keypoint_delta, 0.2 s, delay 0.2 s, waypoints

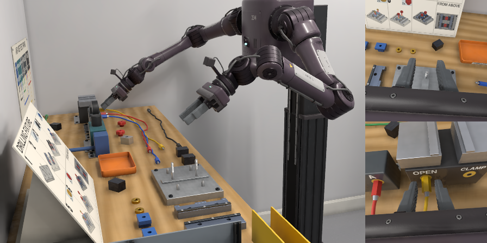R -389 441 1947, -75 63 -20, -26 0 97, 28. L -1 300 1136, -79 58 -22, -27 0 96, 34. Base. Camera 1358, -1 26 96, 100 4 0

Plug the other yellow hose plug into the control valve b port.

R523479483500499494497499506 L502499500500500501500500501 B500500500
